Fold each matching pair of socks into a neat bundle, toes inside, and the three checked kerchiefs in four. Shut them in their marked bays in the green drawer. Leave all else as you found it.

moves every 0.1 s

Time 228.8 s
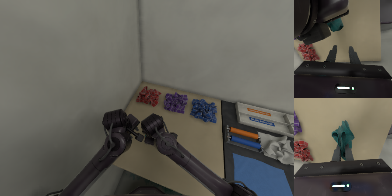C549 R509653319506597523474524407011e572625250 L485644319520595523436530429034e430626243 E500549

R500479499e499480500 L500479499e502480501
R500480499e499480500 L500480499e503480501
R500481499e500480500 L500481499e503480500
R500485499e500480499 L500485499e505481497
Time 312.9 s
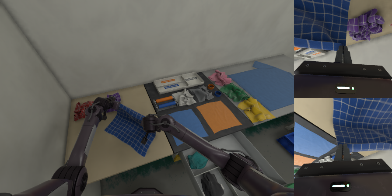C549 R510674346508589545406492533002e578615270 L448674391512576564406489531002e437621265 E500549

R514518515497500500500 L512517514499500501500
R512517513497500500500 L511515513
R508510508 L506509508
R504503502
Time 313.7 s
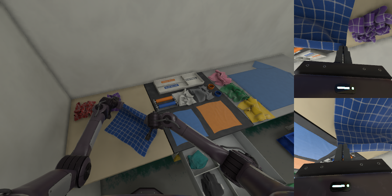C549 R514679351507590542406492533002e577615273 L451680395512577563406489531002e439618272 E500549

hold
hold
L499498498
R499498496500502499500 L495497492499502500500
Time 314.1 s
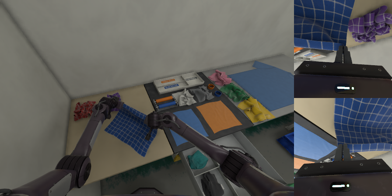C549 R514679351508590542406492533002e577614272 L451680395512577563406489532002e439618272 E500549

R497496493500504498500 L491496487498504499500
R496496492499505498500 L488495485498505498500
R496497492499505498500 L488495485497505499500
R494501487499503499500 L488500483496503500500
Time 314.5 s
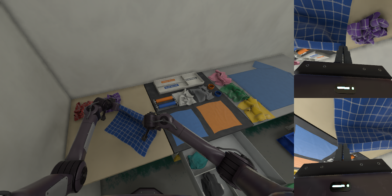C549 R512678348512591541408495539002e574616272 L447678389518579558408492539002e437620269 E500549

R490505481498501500500 L487504480495500501500
R490507477498501500500 L487506477495500502500
R490507476498501500500 L487506477495500502500
R489507477497500500500 L487507477494500502500
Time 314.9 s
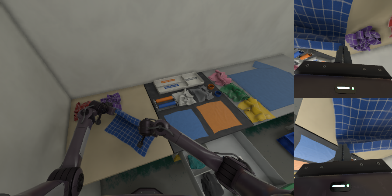C549 R507681339512592538409495540002e573618269 L441681380516584552408494540002e435622263 E500549

R489508478497500501500 L487507478494500502500
R490512480497500501500 L488510481495499502500
R492516482497500500500 L489515483495499502500
R493517482497500500500 L490516484495500502500
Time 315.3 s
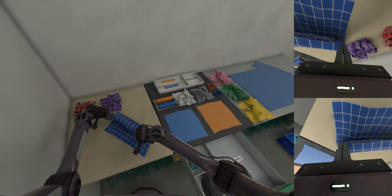C549 R502687331511594534409496540002e570620266 L436687372514588545408494540002e433623260 E500549

R493517483497500501500 L490516483496500502500
R493517483497500501500e494501501 L490516483496500502500
R493517483497500501500 L490516483496500502500
R493518484497500501500 L491517485496500502500
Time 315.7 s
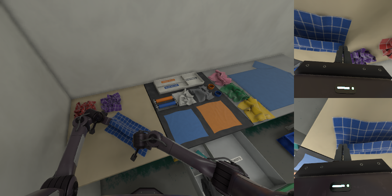C549 R498694324509595530409496540002e568620266 L432694365512591539409495541002e431623258 E500549

R494520485496500501500 L491519486496499502500
R495520486496500500500 L492519486495499502500
R495519486497500500500 L493517487496500502500
R498512491 L495510492498500501500
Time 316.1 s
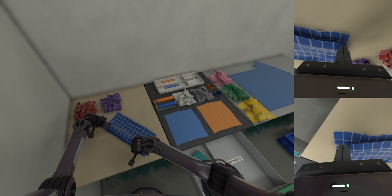C549 R495703319508596525409497541002e565621265 L429703360510594533409496541002e430623257 E500549

hold
hold
hold
R502500498
L499499499
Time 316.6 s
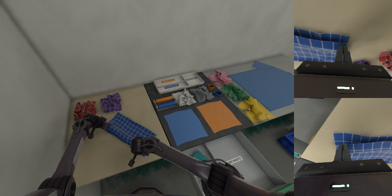C549 R495703319508596525409497541002e565621265 L429703360511594533409496541002e430623257 E500549

R501503494 L498501496
R500505490 L498503492
R500506489 L498504490
R500506489 L497504491
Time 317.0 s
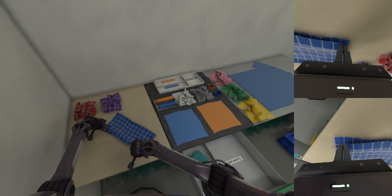C549 R494705316508596525409497541002e565621264 L429705357511594533409496541002e429624255 E500549

R499507488 L497504491e502501496
R500507489 L497504491
R501504493 L498502495
L499500498
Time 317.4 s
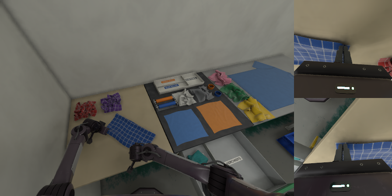C549 R493707312508596525409497541002e565622264 L428707354511594533409496541002e430624253 E500549

hold
hold
R503500497499500500532 L498498500500500501532
R504500497 L497498501
R505500497 L497498502
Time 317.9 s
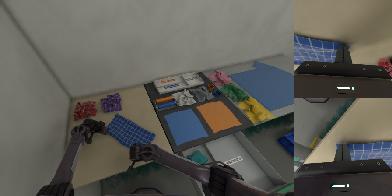C549 R493707312507597525409497540007e565622264 L427707354510594532409496541002e430624253 E500549

R506500497 L497499502
hold
hold
L501498499
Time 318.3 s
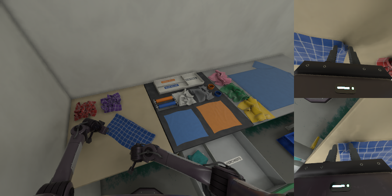C549 R494708311508597524409497541034e566622263 L426707355510594532409496541034e429624254 E500549

hold
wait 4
L502499499
hold
hold
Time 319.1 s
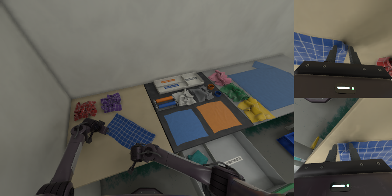C549 R494707311508597524409497541034e566622263 L427707355510594533409496541034e429624254 E500549

R502499500
hold
hold
R500494498 L501493498
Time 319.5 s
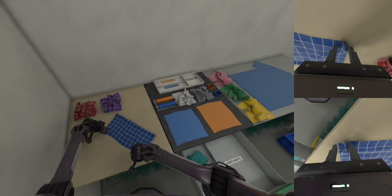C549 R495707312508597524409497541034e566622263 L427707355510594532409496541034e429624254 E500549

R500486497 L500484497
R501480497 L499479496
R501479497 L499478496
R500479498 L499478497
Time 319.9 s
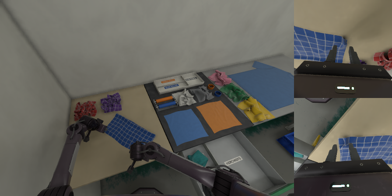C549 R494699311508597525409497541034e568623261 L426698354510594533409495541034e430625251 E500549

R500479498 L500479497
R501484498 L500485497
L500493498
hold
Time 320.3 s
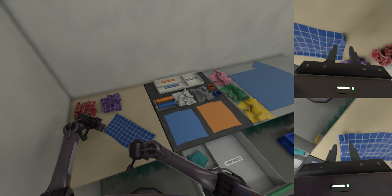C549 R495694311508597524409497540034e568623258 L425693353510594533409496541034e431625249 E500549

hold
R501499499501499500497 L502498498500500500503
R505496498500492499500 L510495492500502501500
R510493497500485497500 L519493485499503502500
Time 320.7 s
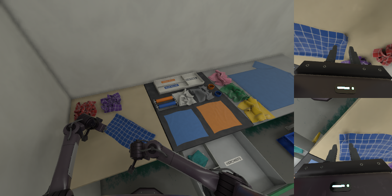C549 R496693310507597525406499533034e570623258 L428692351510594532409495542034e432626248 E500549

R513492497500482497500e512497503 L523492481499504502500
R513492497500481497500 L523492481499504502500
R513492498500481497500 L523493482498504502500
R512493498500482497500 L522493482498504501500
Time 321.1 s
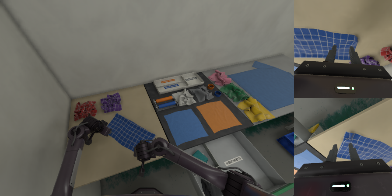C549 R501689310504596527400503505031e575622259 L438689343509595529412493548037e434627241 E500549

R512492498500482497500 L522492482498505501500
R512492497499482497500 L522492482499504502500
R512492497499482497500 L522492481499504502500
R512493497500481496500 L521493481498504502500
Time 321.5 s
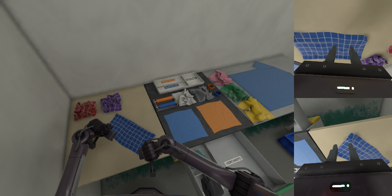C549 R506686309501596527403507477031e581620258 L447686335508596527416492553037e436627234 E500549

R512493497500481496500e512493507 L522492482498504502500
R512493497500482497500 L522492482499504502500
R512492497500482497500 L521493482499504501500
R512493497500482497500 L521494482498504501500
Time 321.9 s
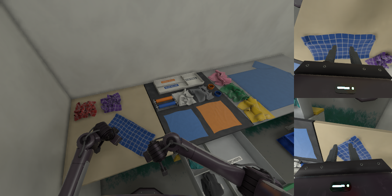C549 R511683308498596528414512450031e587617261 L456683327507597524419491558037e436627229 E500549

R511495497499483497500 L521495482498504502500
R510498497498483497500 L520498483499504501500
R510499498498484498500 L519500484498504501500
R510500498498484498500 L519500484498504501500
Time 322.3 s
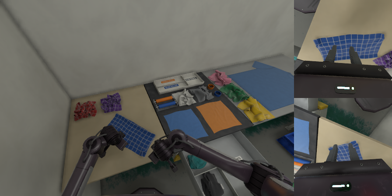C549 R516682307495597524430514430031e592613263 L465682321506598521423491564037e435627226 E500549

R510500498498484498500 L519500484499504501500
R510500498498484498500 L519500484499504501500
R510500498499484498500 L519500484498505501500
R510499498499484497500 L518500484498504501500
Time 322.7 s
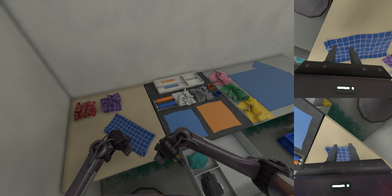C549 R520682307493598520450514415031e596609265 L473682314506598519428491569037e432626224 E500549

R510499498498484497500 L519499484498504500500
R510499498498484498500e509490507 L519499484498504501500
R510500497498484498500 L519500484499504501500
R511499498499484498500 L518500484499504501500
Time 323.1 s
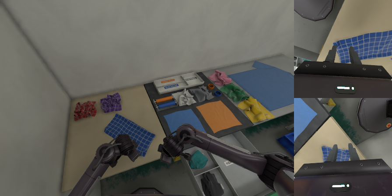C549 R524682306492598516473513405031e600605267 L481682307505599516432492573037e430626224 E500549

R510500497498483498500 L518499484498504501500
R510499498498483498500 L519499483498504501500
R510499498499484497500 L520500483499504500500
R511500498499484497500 L519501484498504501500
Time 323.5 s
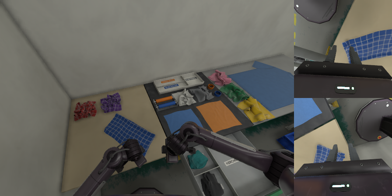C549 R529682305492599511499511401031e603602268 L490682300505599513437493577037e429626226 E500549

R510505497498484497500 L518505484498504502500
R510510497498484497500 L518510484497504502500
R509512497499484497500 L518513484497504502500
R510512497499484497500 L519512484497504502500
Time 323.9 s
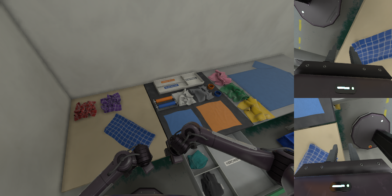C549 R533687304494600507524508403031e604601269 L498687293502600509442494581037e430626230 E500549

R510512496499484497500 L518512483497504502500
R509512497499484497500 L518512483497504502500
R509512497499484496500 L518512484497504502500
R509511497499485497500 L517511485497504502500
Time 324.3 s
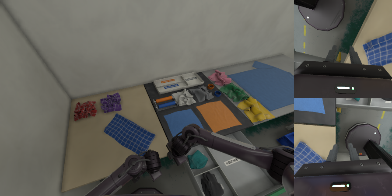C549 R538692303498600504547505412031e604600270 L506692286499600504447496585037e433627234 E500549

R505506498499491498500 L510507490
hold
hold
hold
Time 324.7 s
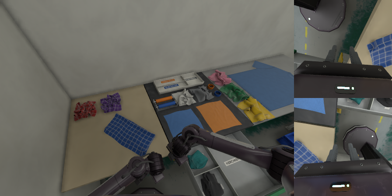C549 R539693303499600503552503414031e604600270 L508693285498600503448496585037e434627236 E500549

hold
hold
R498499499 L499500499
hold
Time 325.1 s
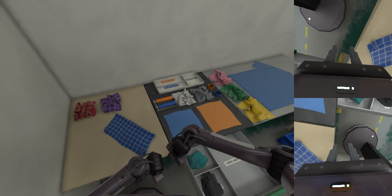C549 R538693303499600503552503414031e604600270 L508693285498600503448496585037e434627236 E500549

hold
hold
R499500499 B501498503
B505494513
L499500500 B510489527
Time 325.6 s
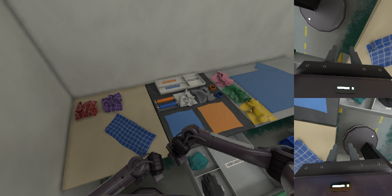C549 R539693304499600503551503414031e604600270 L508693285498600504448496586037e435627237 E500549

B515484541
B519479552
B523475561
B526472568
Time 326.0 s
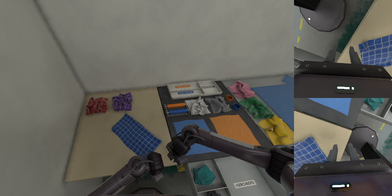C549 R538693304499600503551503414031e603600267 L508694285498600503448496586037e433627236 E500549

B528471572
R499499498 B528471573
B527473570
B525475564
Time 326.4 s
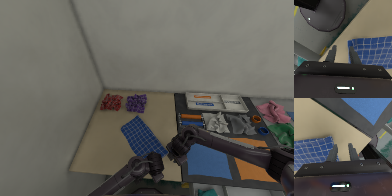C549 R538693303499600503551503414031e603600266 L507694285498600503448496585037e432627236 E500549

B521477557
B517481547
B513486534
B508492520
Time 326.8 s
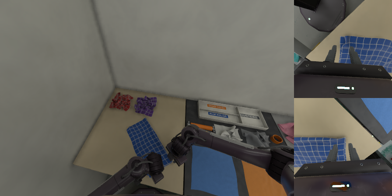C549 R538693302499600503551503414031e603600268 L507694284498600503448496585037e433627235 E500549

hold
hold
hold
hold
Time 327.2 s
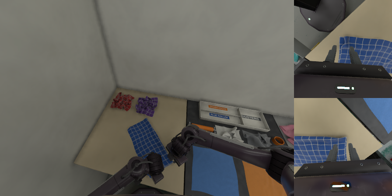C549 R538693303499600503552503414031e604600270 L508694285498600503448496585037e434627236 E500549

hold
hold
hold
hold
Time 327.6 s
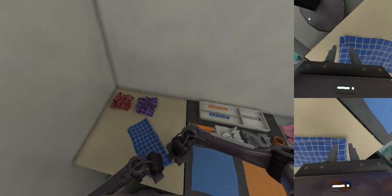C549 R538693303499600503551503414031e604600270 L508694285498600503448496585037e434627235 E500549

hold
hold
R499501499 L499501499
R499506500e499507501 L500506499e501507500
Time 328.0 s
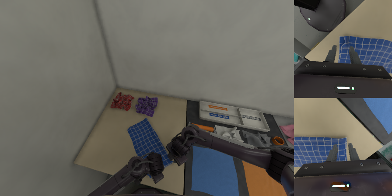C549 R538694303499600503551503414031e604600270 L508694285498600503448496585037e434627236 E500549

R499514499e500515501 L500514500e501516500
R500520499e500521500 L499520500e501521500
R500521500e499522500 L499522499e501521501
R499519499e500520501 L499519499e501521500
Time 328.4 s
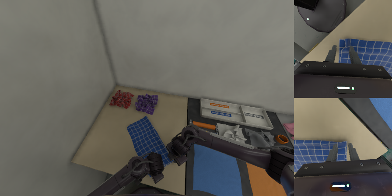C549 R538694303499600503551503414031e604599270 L508694285498600503448496585037e434626236 E500549

R499512499e500515501 L499512499e501516499
hold
hold
hold
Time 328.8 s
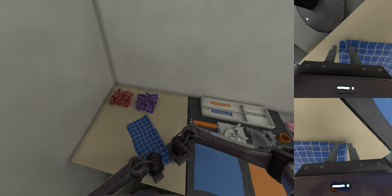C549 R538693303499600503551503414031e604600270 L508693285498600503448496586037e434627235 E500549

hold
R499500499
R498501499 L499501499500500500503
R497502498 L498502499
R497503497501500501500 L497503500501500500500
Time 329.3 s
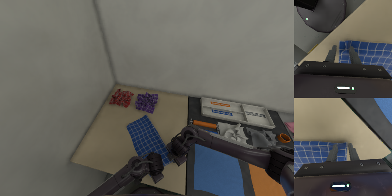C549 R538694303498600503551504414031e603600270 L507694285498600503448496585037e434627236 E500549

R496504497 L497503500501501501500
R496504497501501501500 L497503499501501501500
R496504498 L497503499
R497504498501500500500 L497504500501500500500
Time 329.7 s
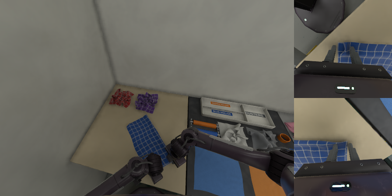C549 R536696302497600504551505414031e603601269 L506696285497600505449494586040e433627237 E500549

R498505498 L498506499
R499506499501500500500 L498507499
R499506499 L499507499
R500505499 L500505500
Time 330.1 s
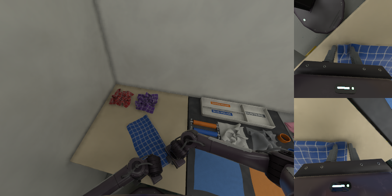C549 R536698302497600506551506414031e603602269 L506699285497600505449494586040e432627239 E500549

hold
hold
hold
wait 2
R500502498500500500497 L499502499501500500497
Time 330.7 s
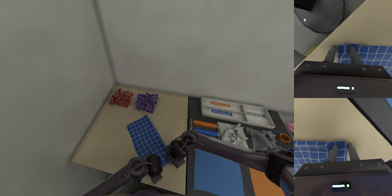C549 R536699302497600506551506414031e603602269 L506699285497600505449495586040e432627239 E500549

hold
hold
hold
hold
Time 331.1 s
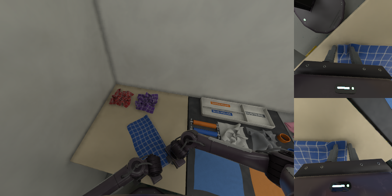C549 R536699302497600505551506414029e603602269 L506699285498600505449494586037e432627239 E500549

R499502500500500500497 L499502501500500501497
hold
R499501500500500500497 L498502501501499500497
hold
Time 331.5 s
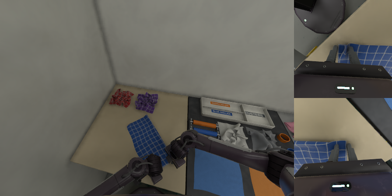C549 R536699302497600505551506414024e603602270 L506699285497600505449495586032e432627239 E500549

R499501500500500500497 L498502502501500501497
hold
R499501500500500500497 L498502502501499500497
L498502502501499500500
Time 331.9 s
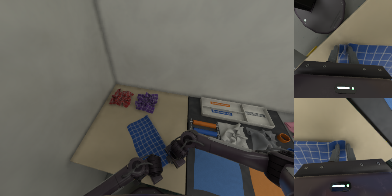C549 R536699302497600505551506414019e603602269 L506699285497600505450495586028e432627239 E500549

R499501500500500500497 L498502502501499501497
hold
R499501500500500500497 L498502502501500500497
hold
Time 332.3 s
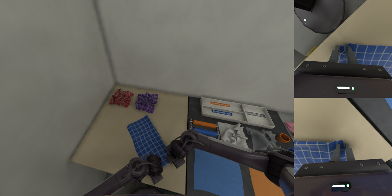C549 R536699302497600505551506414015e603602269 L507699285497600505450495586023e432627239 E500549

R499501501500500500497 L497502501501499500497
hold
R499501500501500500497 L498502500500500501497
hold
